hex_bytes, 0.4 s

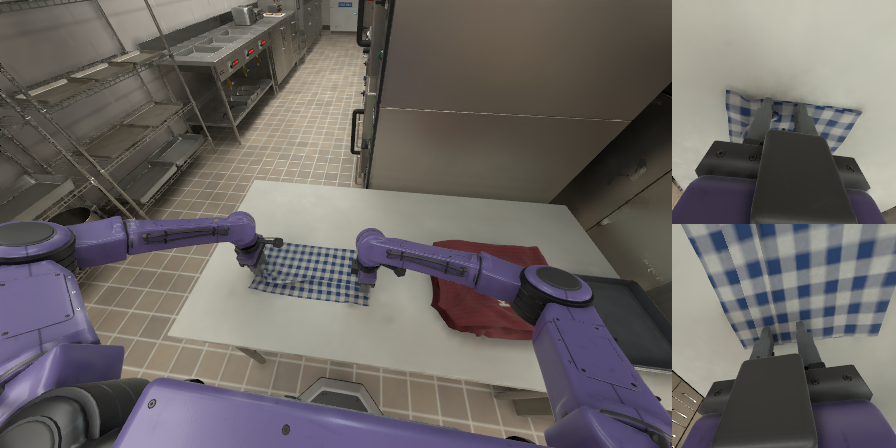R 90 674 319, -1 100 0, 13 0 99, 34. L -257 674 380, 0 100 0, 13 0 99, 34. Base. Head 8 50. Camera 688, 0 76 64, 100 0 0

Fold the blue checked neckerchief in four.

8037A580280080080078681A79E7FE7FD7F97FD7B2800800800800800
